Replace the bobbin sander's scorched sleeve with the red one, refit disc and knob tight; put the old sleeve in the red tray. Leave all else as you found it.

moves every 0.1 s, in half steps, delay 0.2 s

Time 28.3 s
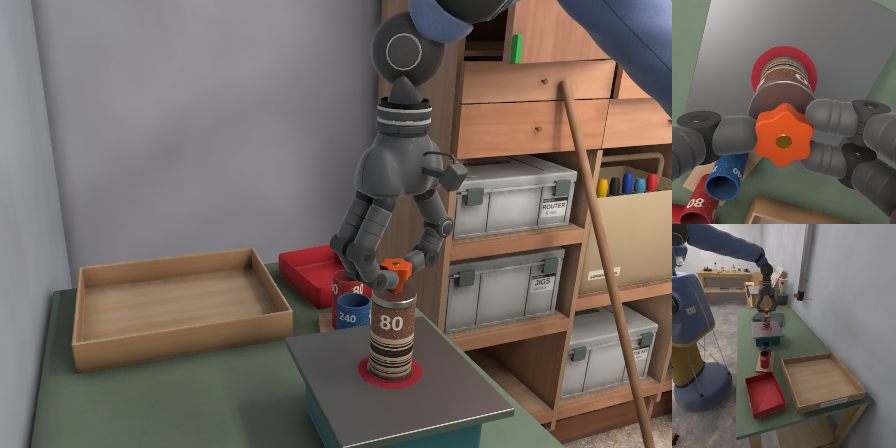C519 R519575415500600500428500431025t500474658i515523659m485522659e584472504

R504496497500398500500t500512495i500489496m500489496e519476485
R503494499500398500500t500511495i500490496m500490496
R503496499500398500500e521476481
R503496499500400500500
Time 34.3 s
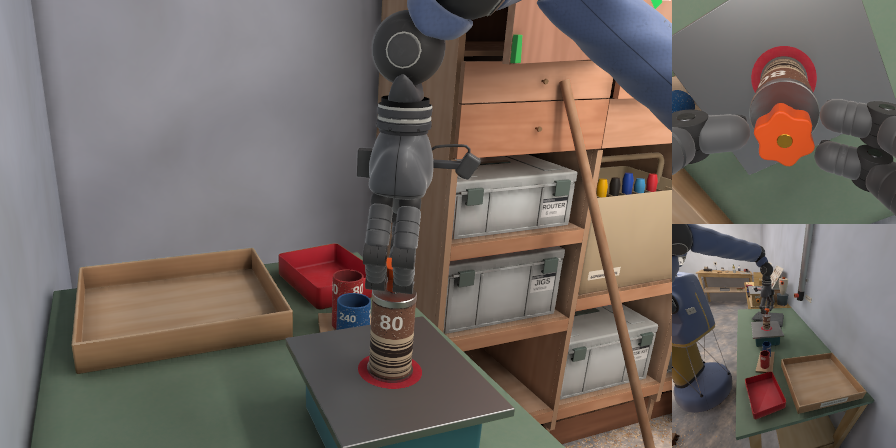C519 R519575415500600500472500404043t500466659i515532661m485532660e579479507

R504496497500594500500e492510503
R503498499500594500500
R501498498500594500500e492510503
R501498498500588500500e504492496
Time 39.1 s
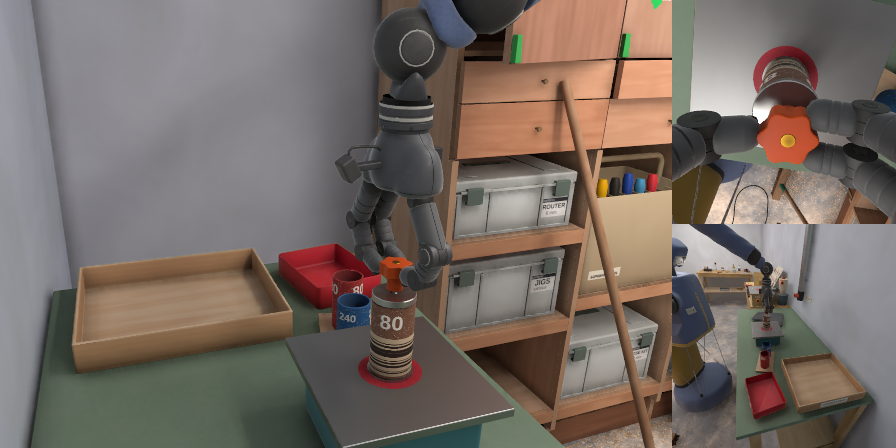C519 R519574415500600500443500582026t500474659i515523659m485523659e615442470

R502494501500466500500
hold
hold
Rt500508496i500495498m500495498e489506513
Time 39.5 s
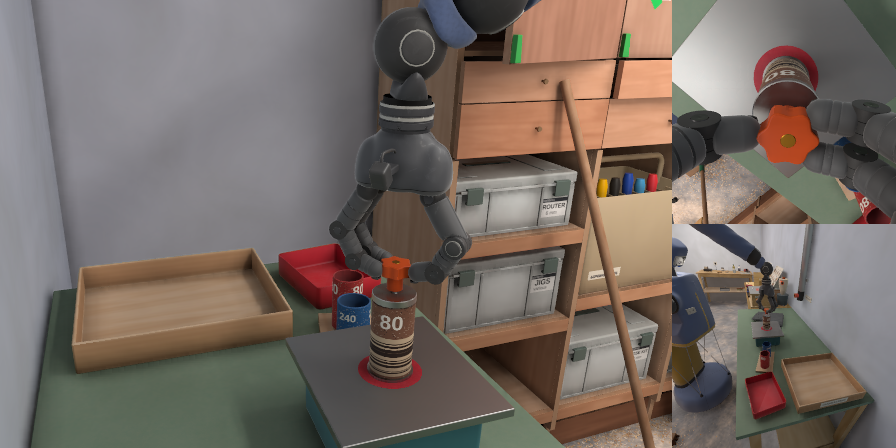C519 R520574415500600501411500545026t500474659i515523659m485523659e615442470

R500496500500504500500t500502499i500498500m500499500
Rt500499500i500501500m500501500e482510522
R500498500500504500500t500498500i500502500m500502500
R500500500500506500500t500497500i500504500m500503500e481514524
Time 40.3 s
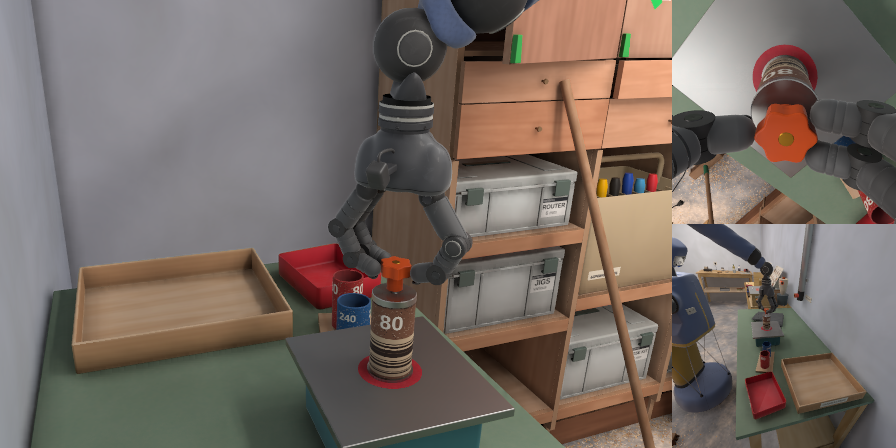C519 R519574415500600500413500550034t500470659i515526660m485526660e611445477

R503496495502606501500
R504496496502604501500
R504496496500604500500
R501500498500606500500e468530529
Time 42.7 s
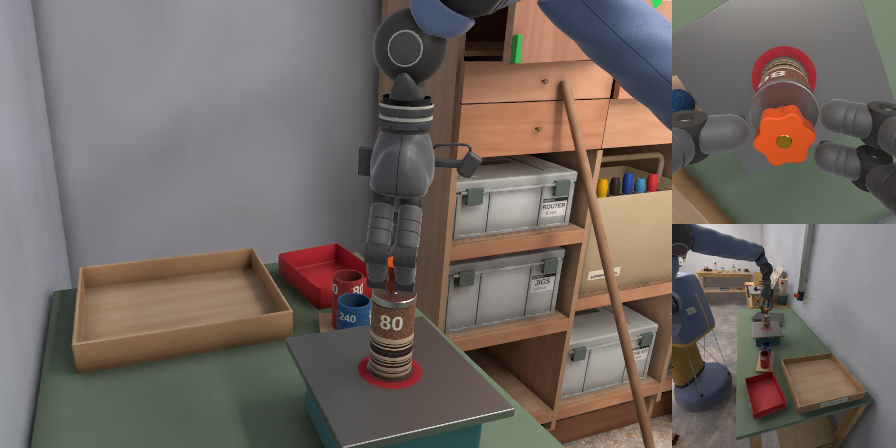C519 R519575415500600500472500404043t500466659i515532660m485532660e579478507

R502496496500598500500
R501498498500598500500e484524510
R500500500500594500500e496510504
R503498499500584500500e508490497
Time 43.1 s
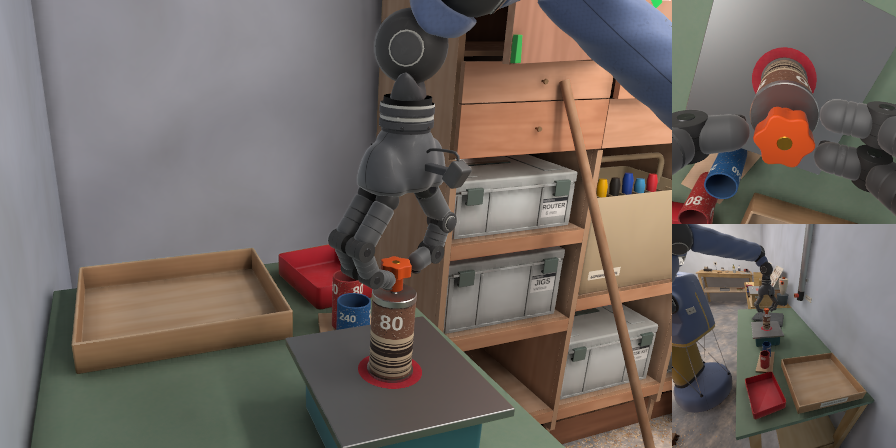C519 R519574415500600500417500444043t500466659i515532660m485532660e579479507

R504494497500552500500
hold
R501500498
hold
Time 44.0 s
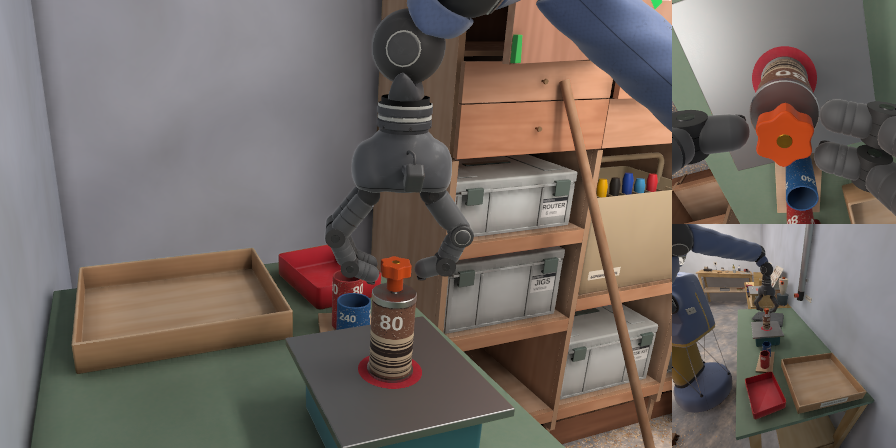C519 R519575415500600500400500499043t500466659i515532660m485532660e579478507

hold
R502500496t500505500i500492500m500492500e504492496
R502500496500496500500t500509500i500489500m500489500e508486493
R502498496t500507500e507490495
R501496498499496502500i500495500m500501500e503498499
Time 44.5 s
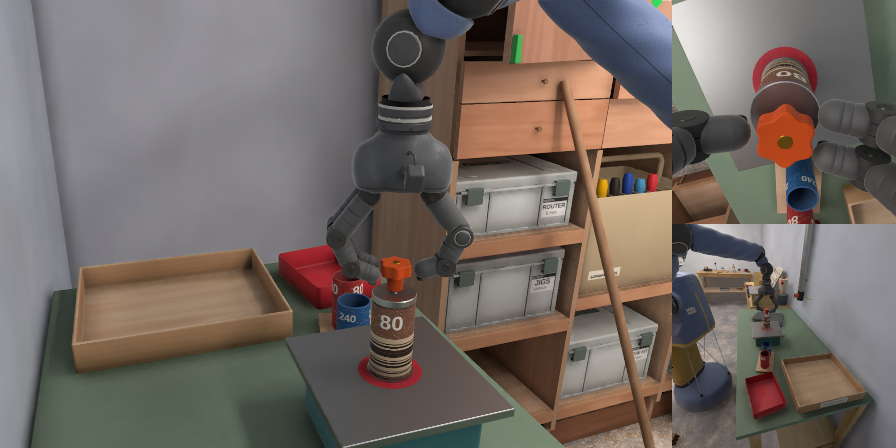C519 R519575415500600500400500498037t500468659i515528660m485528660e580477506

R502498496500494500500t500497500i500499500m500499500e497504501
R504498497500494500500t500504497i500495497m500494497
R504498497502496501500t500510494i500490495m500488495
R504498497502490501500t500512494i500489495m500488495
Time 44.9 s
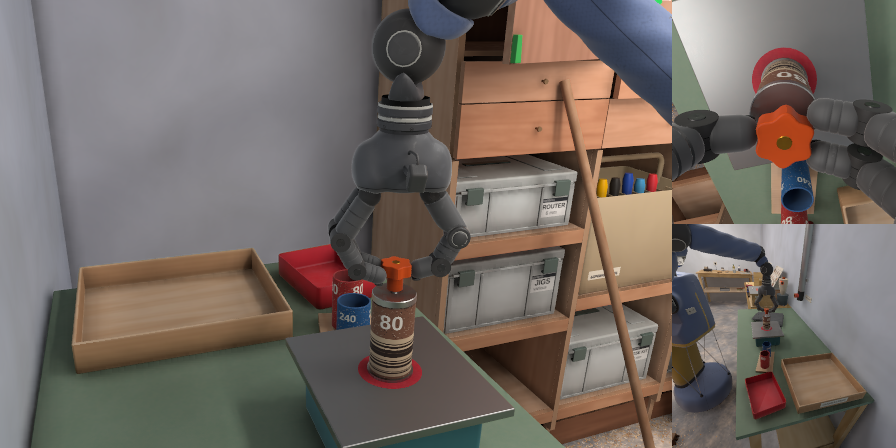C519 R519575415500600500400500494030t500472659i515524661m485525660e581476506

R504496497500456500500t500512494i500489495m500488495
R504496497500420500500t500513494i500488495m500487494e512484495
R504494497500402500500t500515493i500487495m500485494
R504494497500398500500t500514494e519476489
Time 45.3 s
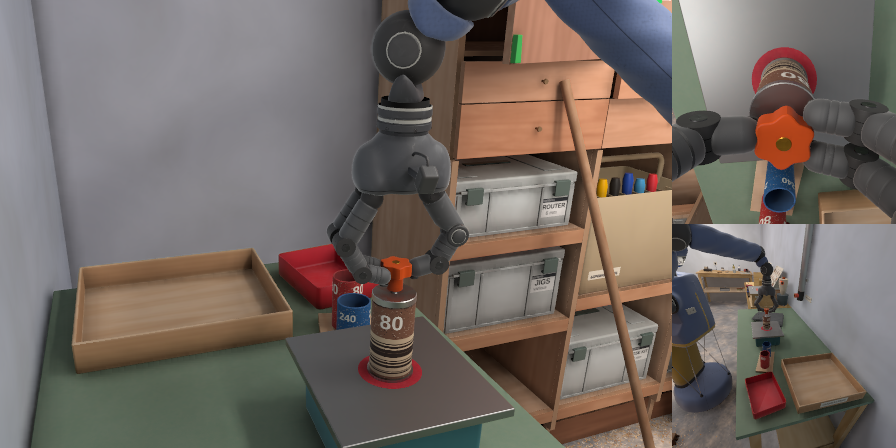C519 R519575415500600500404500473025t500474657i515521659m485523659e581475505

R502494496500398500500t500513494i500488495
R502494496500398500500t500512495i500490496m500487495e521476486
R501496498500398500500t500511495i500492496m500488495
R502496496500398500500t500510496i500492497m500489496e521476486
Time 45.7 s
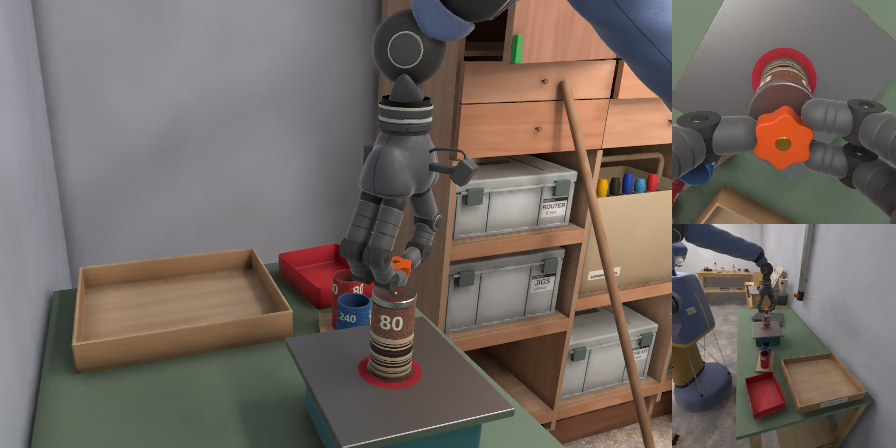C519 R519575415500600500448500415025t500474658i515520659m485523660e585470503

R502496496500400500500t500509496i500493497m500490496
R503496499500400500500e520476483
R501496498500398500500t500509496i500494497
R502496496499398502500m500491496e523474480
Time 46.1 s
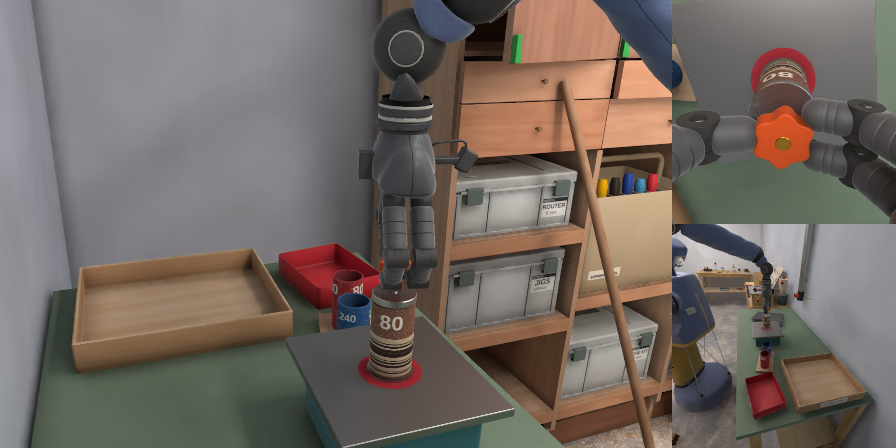C519 R519575415500600500520500402025t500474658i515520660m485523660e590464499

R504496497499400502500t500508497
R504496497500398500500
R502496496500396500500e522476473
R502498496500394500500
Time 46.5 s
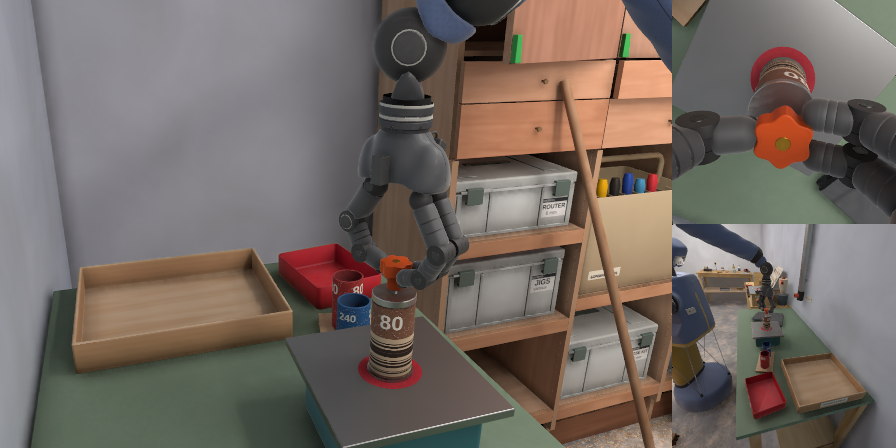C519 R519574415500600500581500442025t500474658i515520660m485523660e596458495

R504496497500396500500e526474470
R502496496500396500500
R502496496499394502500
R504498497499394502500e525478468
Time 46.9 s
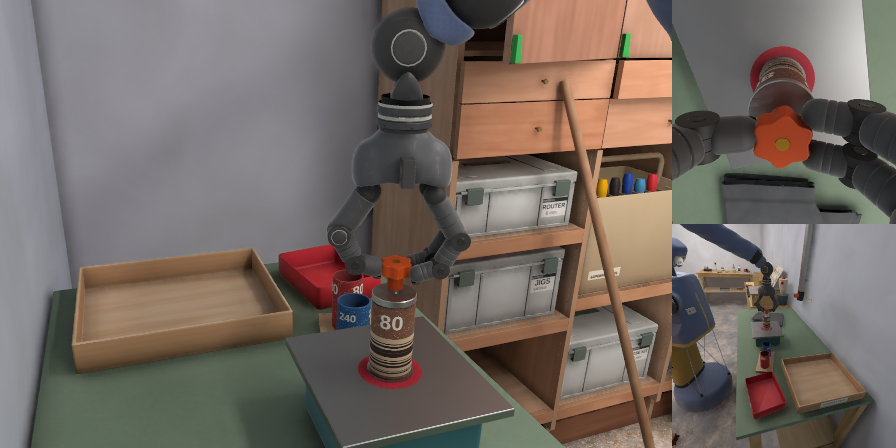C519 R519574415500600500599500515025t500473658i515520659m485523660e601453489

R504496497500394500500
R502496496500394500500
R502496496500394500500e524482465
R503498499500396500500
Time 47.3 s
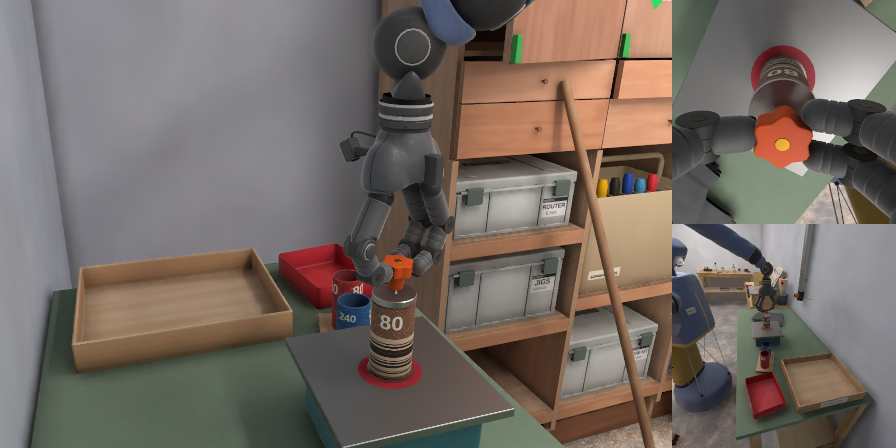C519 R519574415500600501559500581025t500473658i515520659m485523660e608447481

R504496497500396500500e525482459
R504496497498396499500
R504496497498400499500e509494482
R502498496500402500500t500509496i500495498e497502496
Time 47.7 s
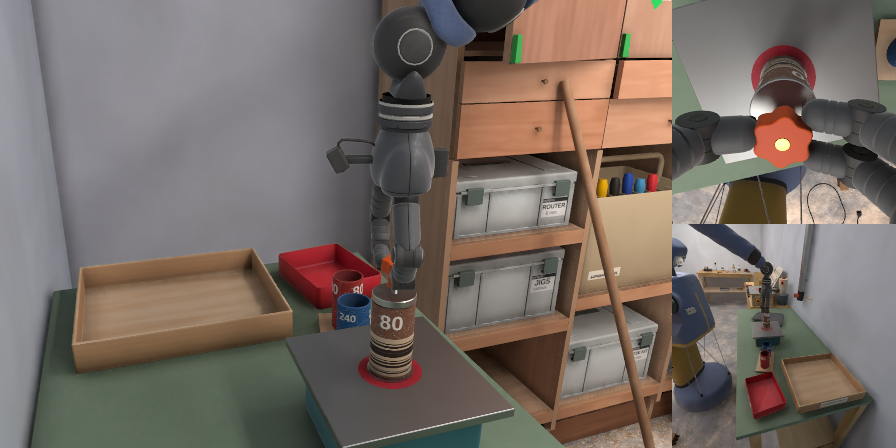C519 R519574415500600501485499599025t500473658i515520659m485523660e614443473

R502498496500402500500e494504504
R504496497500404500500e494502504
R504496497500428500500
R504496497500468500500
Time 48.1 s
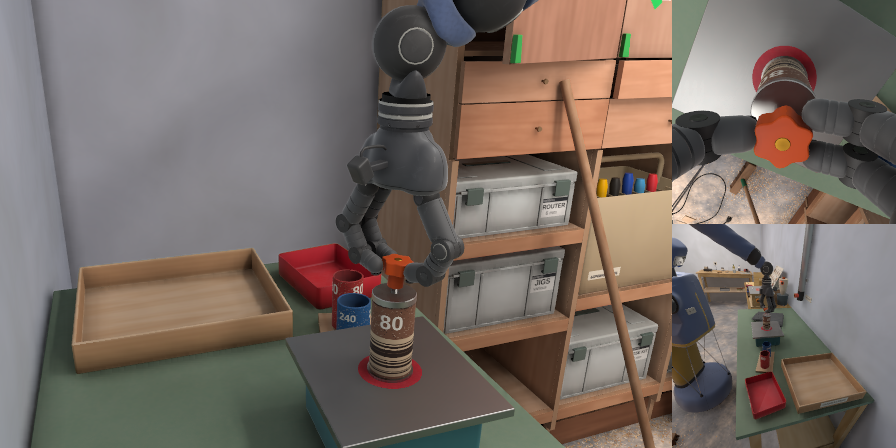C519 R519574415500600500423500564025t500474658i515520659m485523660e615442470

hold
hold
R502484496e486508524
R500472496500506500500e481512538
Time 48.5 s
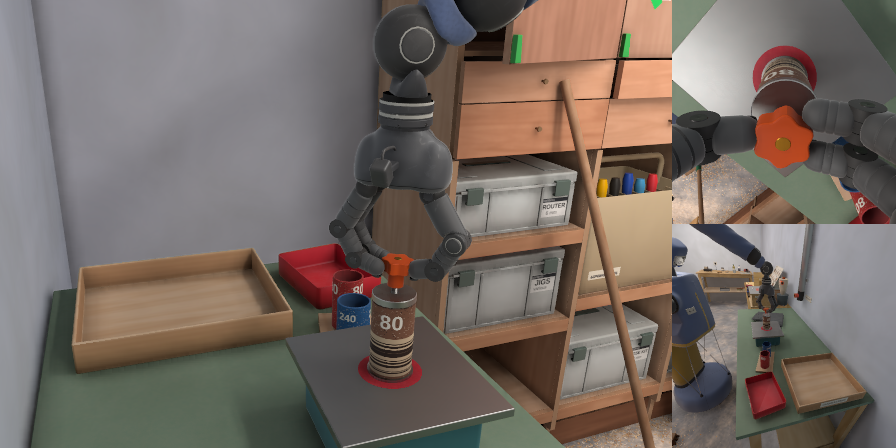C519 R519574415500600500410500544025t500474658i515521659m485523660e616441469

R488468492500518500500i500494499m500490495e472518533
R474474485500528500500t500506498i500497500m500492496e459526520
R462486477500534500500t500506497i500496499e443534512
R457498474500536500500t500507497m500491496e434540507
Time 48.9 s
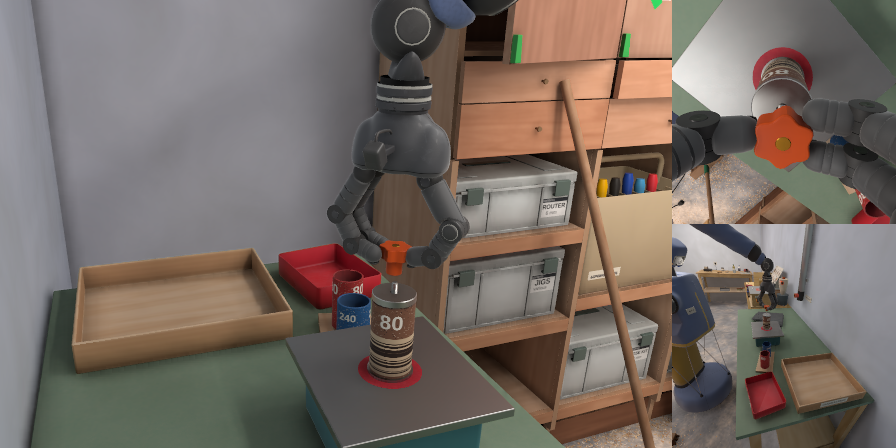C519 R518569414500600500414500551025t500474658i515521660m485523660e614443475

R457508474500536500500t500508496i500495498m500490495e431546504
R459514475500536500500t500509496i500494498e429550503
R461534476502534501500e418562508
R463556479502530501500e418566508
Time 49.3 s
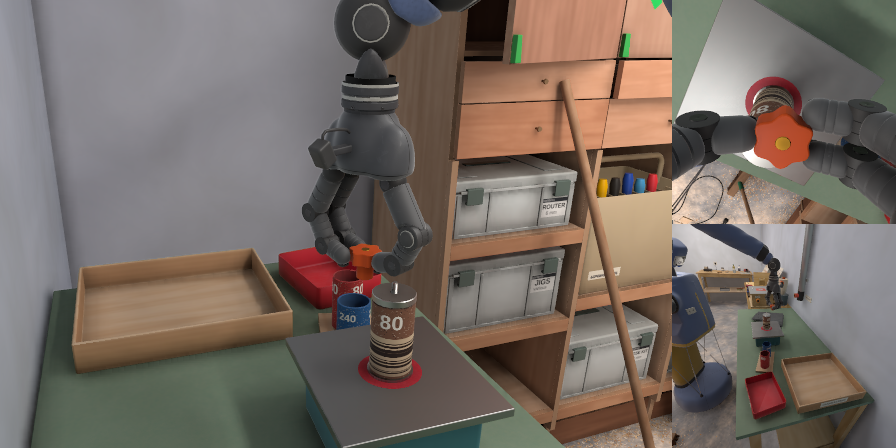C519 R508569409500600500430500572026t500474658i515521660m485523660e602450477

R478582487500520500500i500495498
R493594492
R502594496
R504586497e451552518
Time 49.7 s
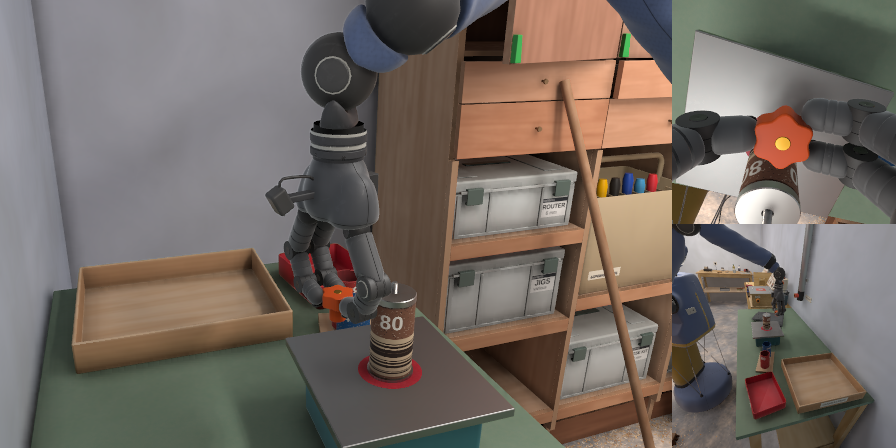C519 R502583406501600500445501583025t500474658i515520660m485523660e586463478

R504564497e454554524
R503540499t500507497i500496499m500491496e468540520
R503516499t500506498i500497499m500492497e485520508
Re493508501
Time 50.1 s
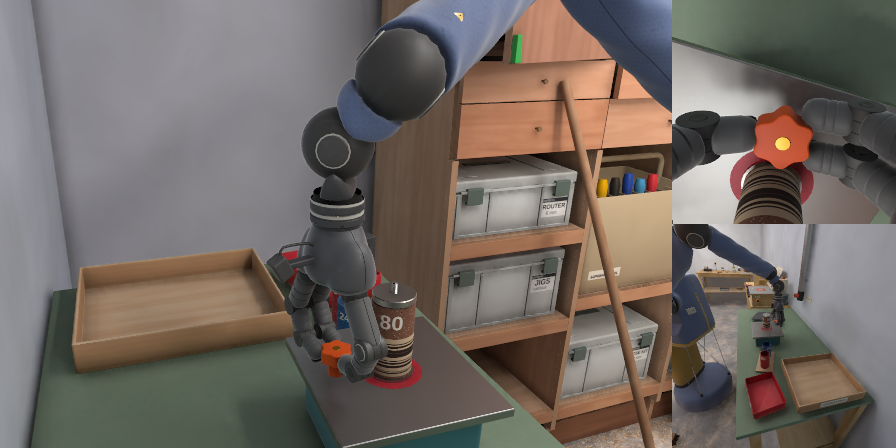C519 R502600406501600500444500583025t500474658i515520660m485523660e577473482

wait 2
R501498498
hold
R501498498
hold
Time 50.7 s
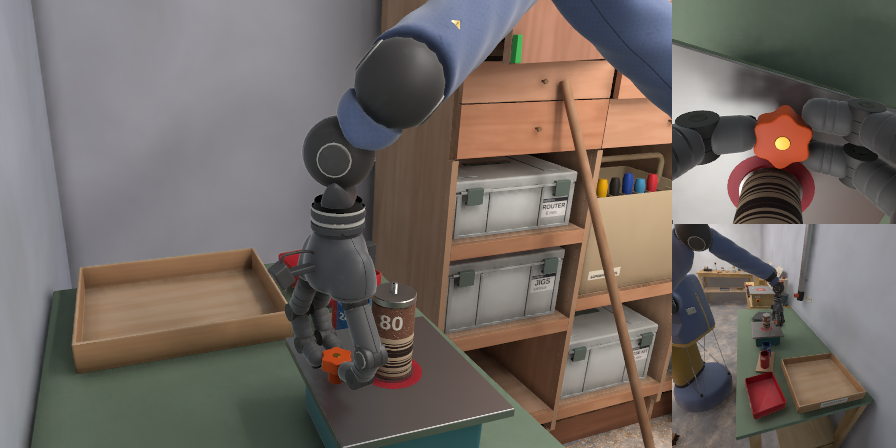C519 R502601406500600500444500583026t500473659i515520660m485523660e575475483

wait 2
R501500498
R501502498
R501506498
R503508499
R503508499
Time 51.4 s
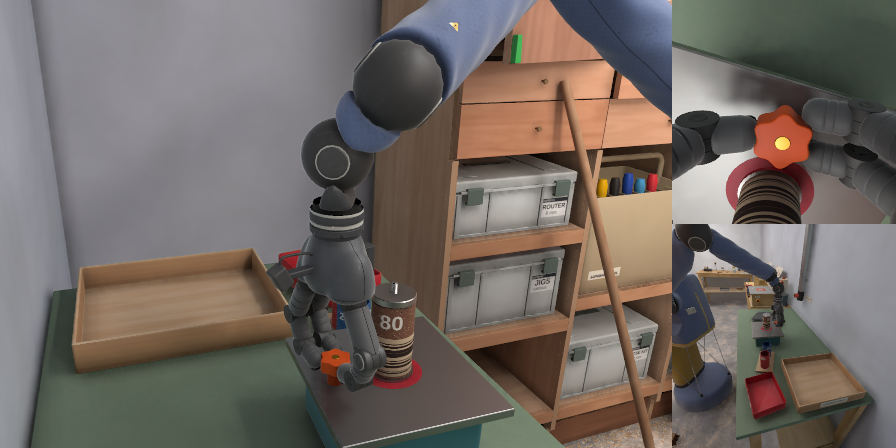C519 R501602406500600500444500583026t500473659i515520660m485523660e575475483

R501506498
R502496496t500506497
Rt500507497m500492496
R501498498
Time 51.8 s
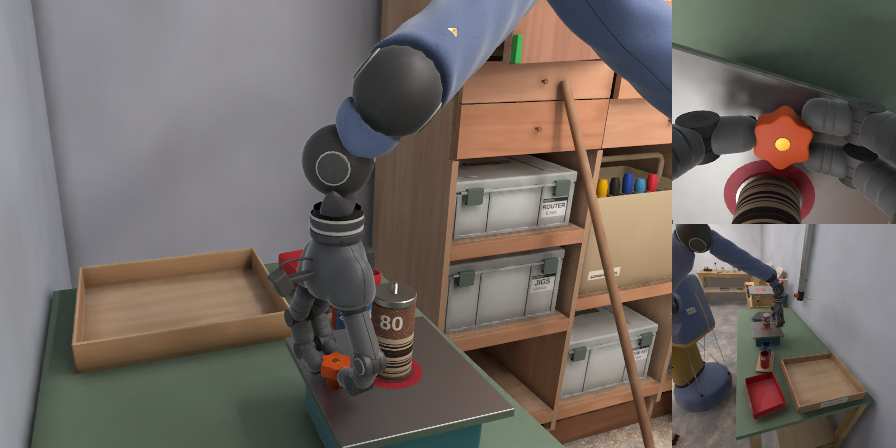C519 R502603406500600500444500583026t500473658i515520660m485523660e574476483

hold
hold
hold
R502496496t500504498i500498499m500495498
Rt500501500i500499500m500499500
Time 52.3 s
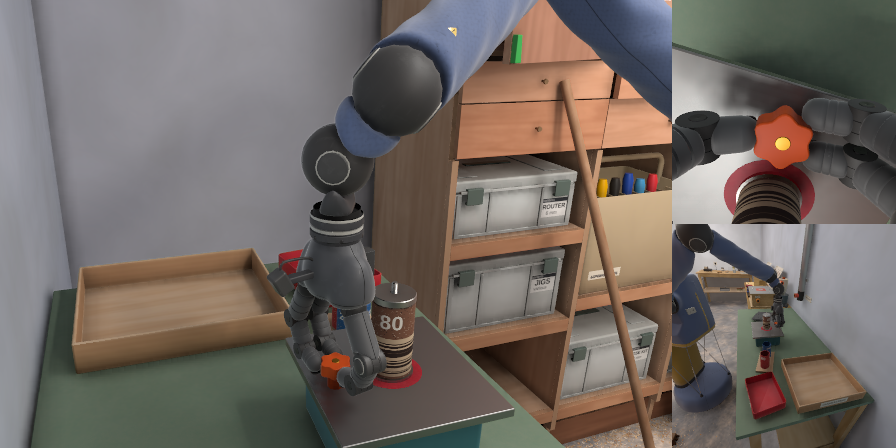C519 R501603406500600500444500583026t500473658i515520660m485523660e574476483

R501494498t500499500i500501500m500501500
R503494499t500498500i500503500m500502500
R503494499t500497500i500504500m500503500
R502492496t500495500i500507500m500505500
R501482498502504501500t500490504i500516505m500514505
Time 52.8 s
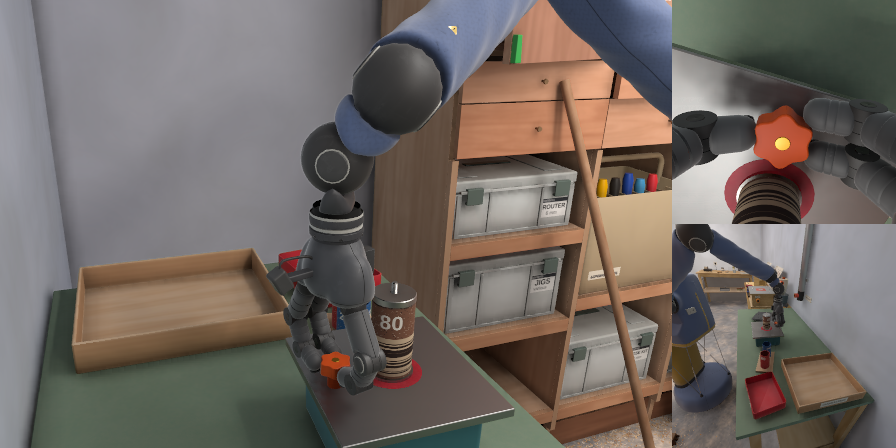C519 R501603406500600500444500583029t500472659i515522660m485525661e574476483

R503470499502508501500t500490506i500515506m500513506
R504444497500514500500t500493505
R502422496500522500500i500504503
R502404496500526500500t500500501i500501501m500501501
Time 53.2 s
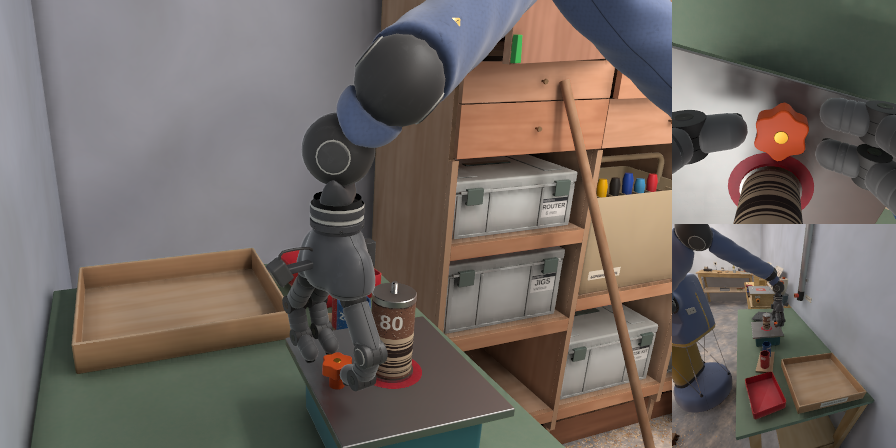C519 R501599406500600500447500585050t500463662i515535664m485536665e576474483

R504400497500528500500
R513408504500530500500
R526424511500532500500t500499500
R546452520501534498500t500499501
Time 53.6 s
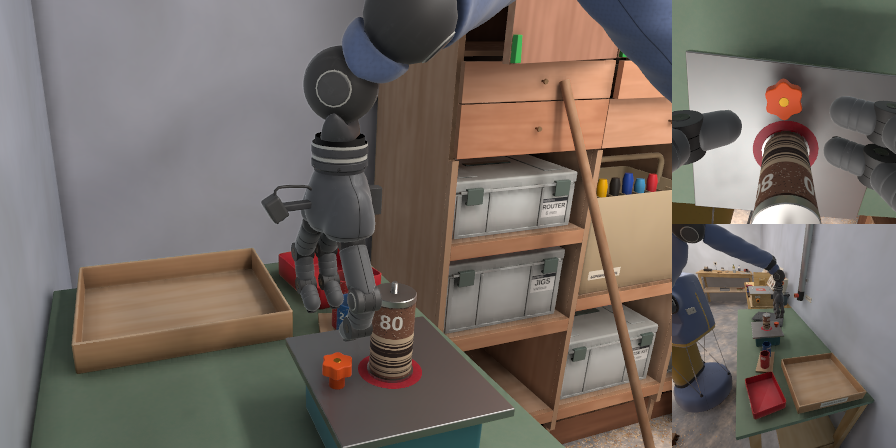C519 R502581406500600500463500593057t500460665i515539667m485539667e582468483

R560478528501534498500
R567496531501534498500
R564506529502530501500e518502554
R543516517501520498500e507506535
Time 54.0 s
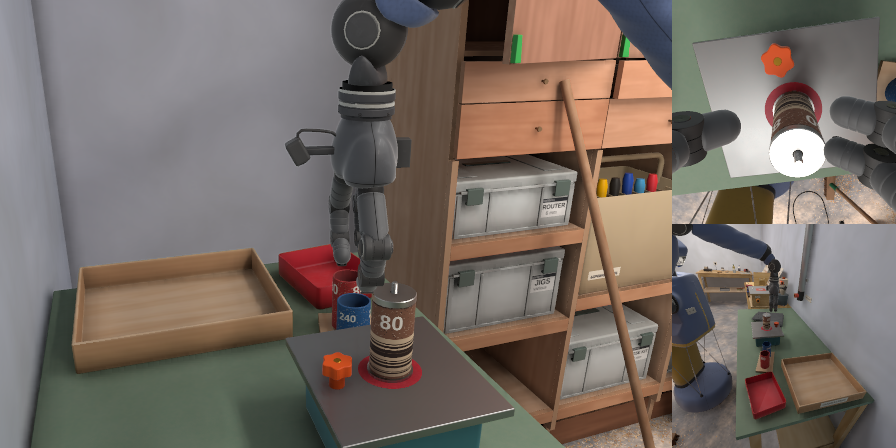C519 R510570410500600499487500599057t500459666i515539667m485539667e588464491

R521520504501508498500
R505516498
hold
R503496499500500500500
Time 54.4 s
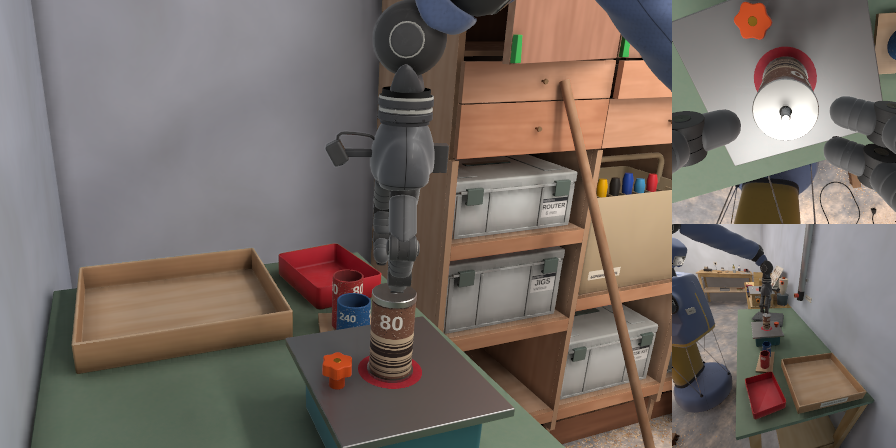C519 R519573415500600500502500600057t500459666i515539667m485539667e590464499

hold
R503500499
R503512499
R504524500
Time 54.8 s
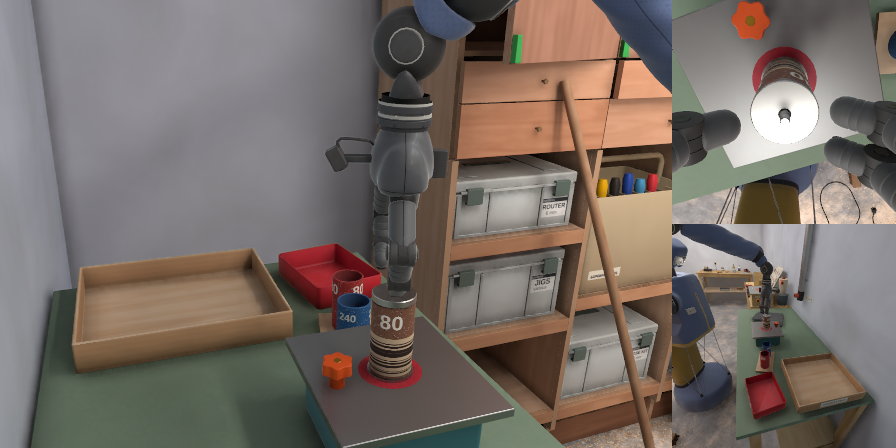C519 R519574415500600500502500600057t500459666i515539667m485539667e590465500

R503528499
R503526499
R502514496
hold
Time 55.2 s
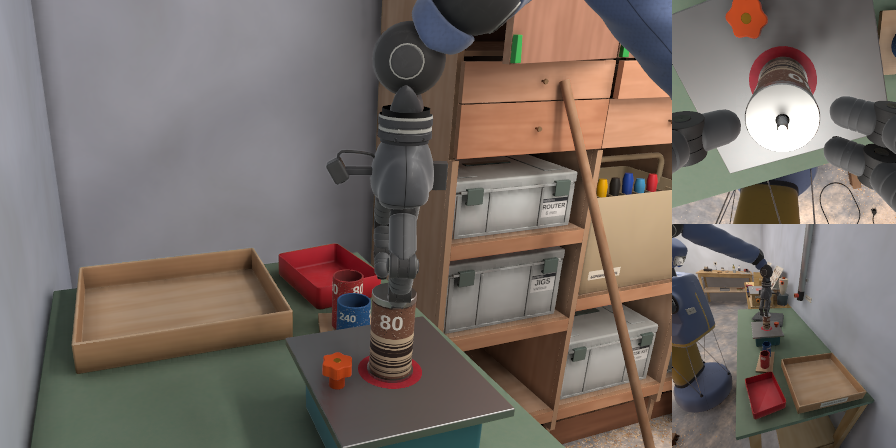C519 R519578415500600500502500600057t500459666i515539667m485539667e588467501

hold
hold
Rt500502498i500496494m500495494
R503500499t500505493i500495493m500495493
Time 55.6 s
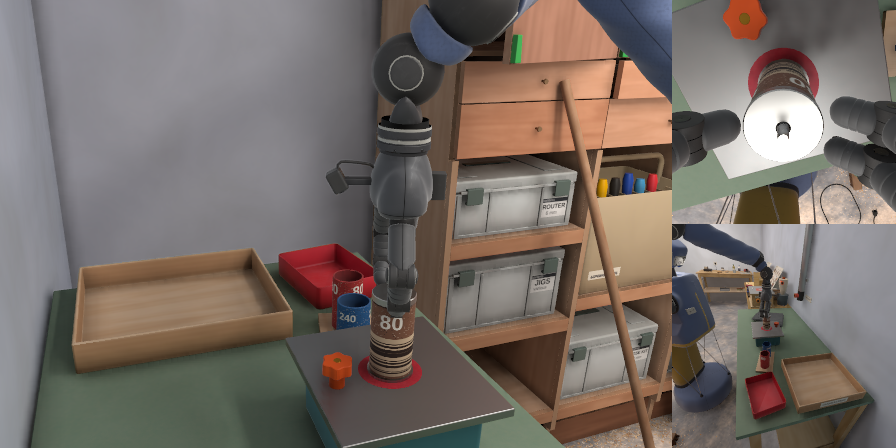C519 R519581415500600500502500600057t500459666i515539667m485539667e587468501

Rt500505493i500495494m500495494
Ri500495498m500496498
Rt500501500i500496499m500496499
Rt500496506i500495500m500495500
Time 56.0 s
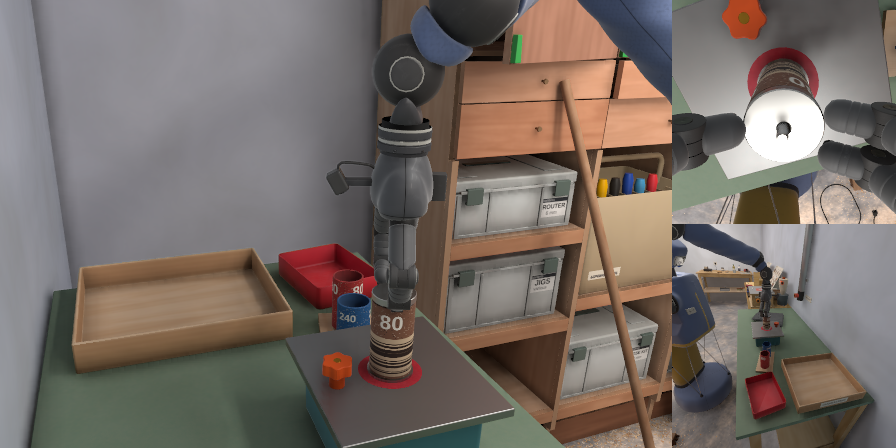C519 R519581415500600500502500600047t500464659i515534660m485534660e587468501

Ri500499500m500495500
Rt500497504m500495500
Ri500501500m500495500
Rt500504496i500499500m500499500
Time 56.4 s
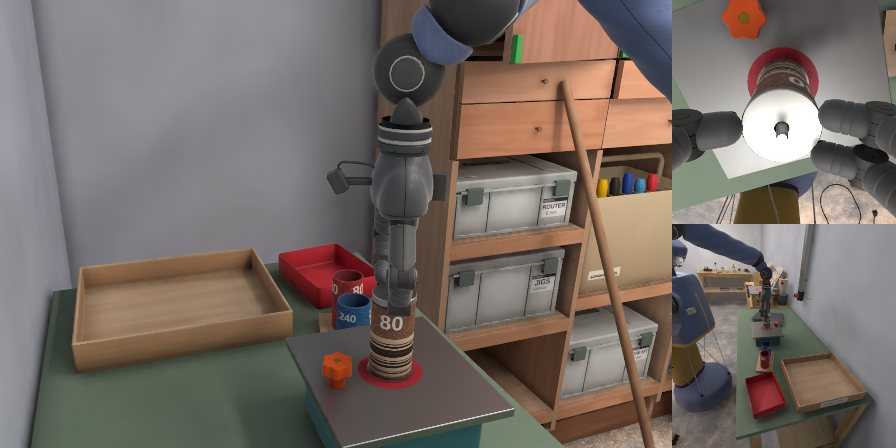C519 R519581415500600500502500600047t500461664i515531660m485529660e587468501

Rt500507494i500497499m500498499
Rt500508494i500495498m500497498
Rt500506497m500495498
hold
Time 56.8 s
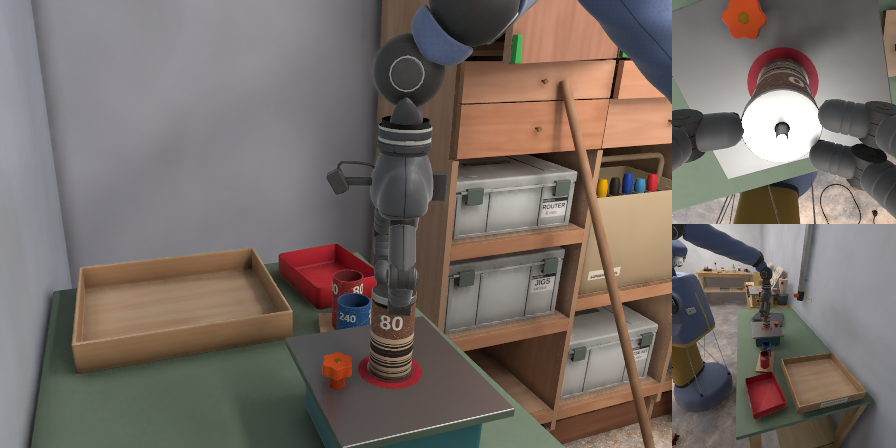C519 R519581415500600500502500600044t500463661i515530660m485529661e587468501

Rm500494497
Ri500495498
hold
R502496496
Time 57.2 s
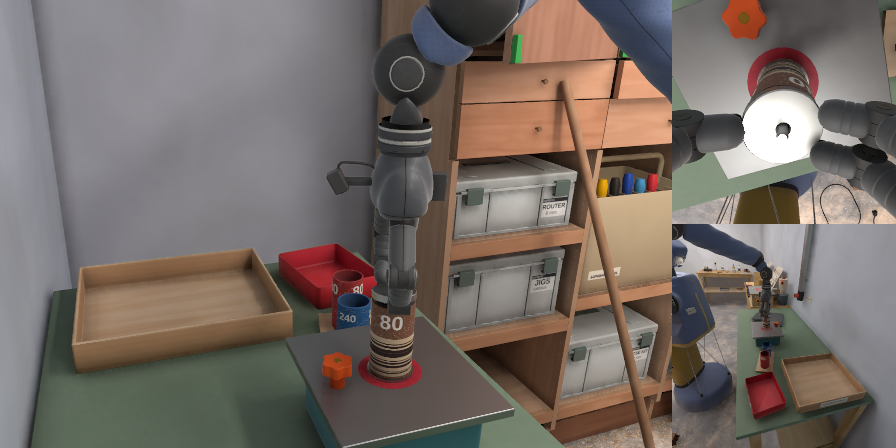C519 R519581415500600500502500600043t500464660i515530660m485529660e587468501

R502486496500504500500
R502474496500508500500
R502462496500514500500
R500456500500518500500
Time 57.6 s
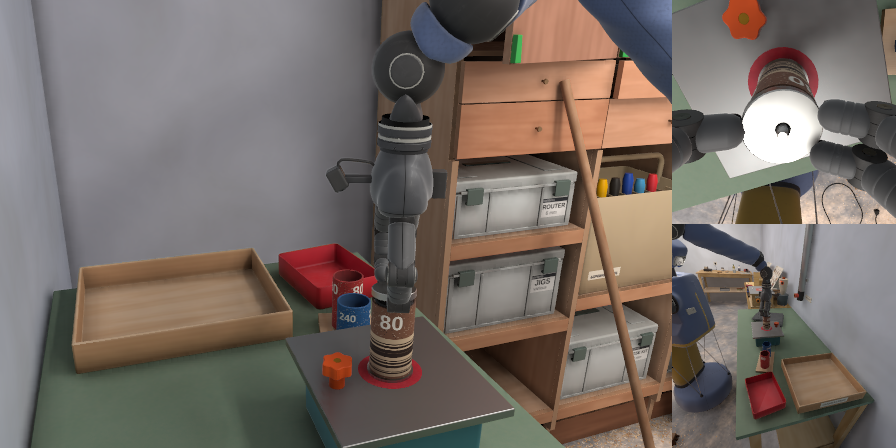C519 R519579415500600500504500600043t500463660i515530660m485529660e587468501

R490460515500520500500
R480470535500524500500
R466488559500530500500
R457506573500532500500e495516529
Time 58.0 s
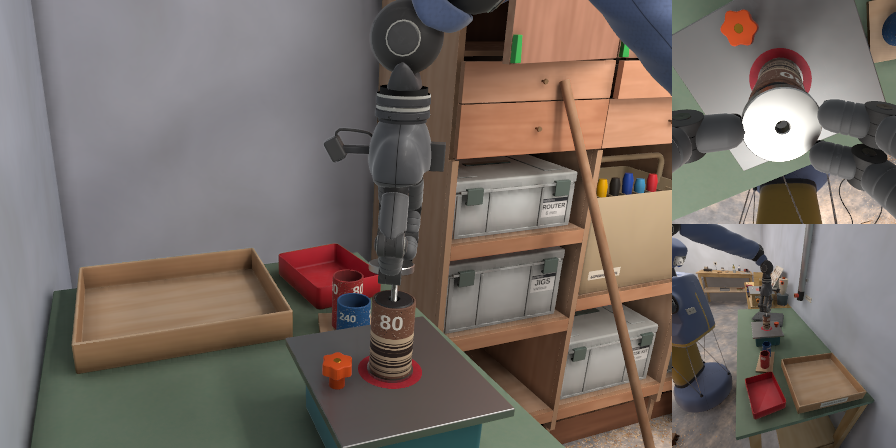C519 R518572418500600500517500598043t500463660i515530660m485528660e590465502

R463538560502532501500
R477568538502530501500
R490592515502526501500m500493497
R498598504502524501500t500505497i500497500m500497500
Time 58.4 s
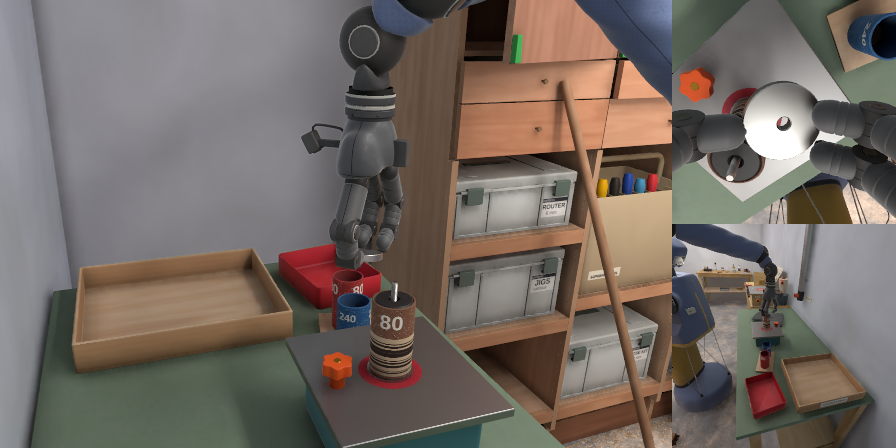C519 R510576431500600500540500592037t500466659i515526658m485526659e589469508

R504590497500520500500t500504500i500499502m500500503
R504554497500512500500t500505500i500497502m500498503
Rt500504501i500497501m500497501e495508502
R504496497t500505500i500495500m500495500
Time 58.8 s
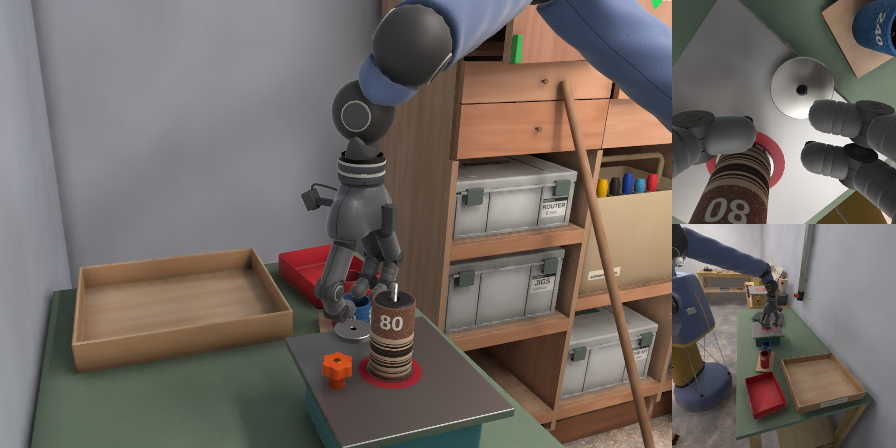C519 R509596432501600500554500584030t500471658i515525659m485523659e580480513

Rt500505500i500495500m500495500
Rt500504500i500495500m500495500
Rt500504500i500495500m500495500
Rt500504500i500495500m500495500
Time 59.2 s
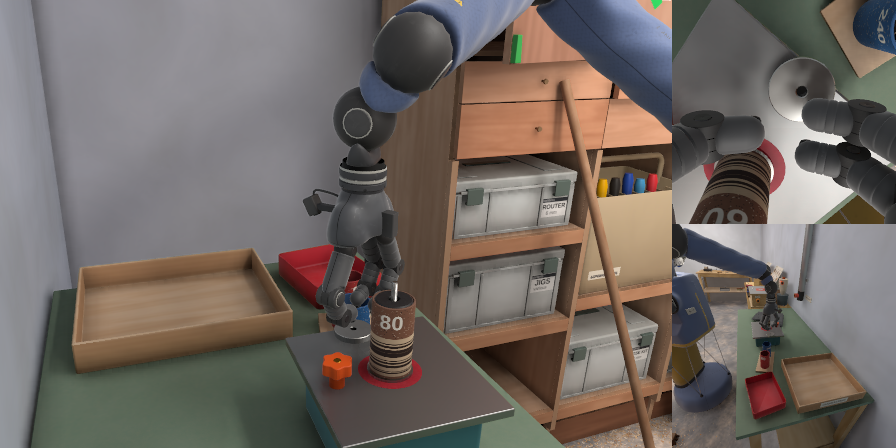C519 R509597432500600500555500584019t500477658i515520660m485518660e580481512

Rt500504500i500495500m500495500
Rt500504500i500495500m500495500
Rt500504500i500495500m500495500
Rt500505500i500495500m500495500
